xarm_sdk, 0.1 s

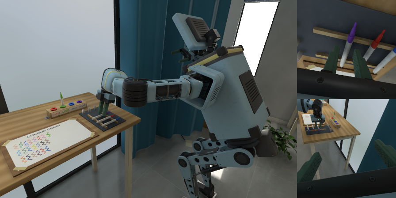R 435 -92 300, 46 86 -24, 86 -36 36, 110. L 480 542 30, 0 31 -95, -100 -3 -1, 28. Base. Camera -231 972 472, 60 -70 -40, -74 -67 6
right.set_servo_cartesian([434.5, -92.5, 299.9, 123.8, -64.0, 120.9])
right.set_gripper_position(850)
left.set_servo_cartesian([479.5, 541.6, 29.7, -179.6, 17.8, -88.0])
left.set_gripper_position(218)
base.move(0.0, 0.0, 0.0)

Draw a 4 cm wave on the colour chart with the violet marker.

right.set_servo_cartesian([434.5, -92.5, 299.9, 123.8, -64.1, 120.9])
left.set_servo_cartesian([479.2, 544.6, 19.7, -179.5, 17.9, -87.9])
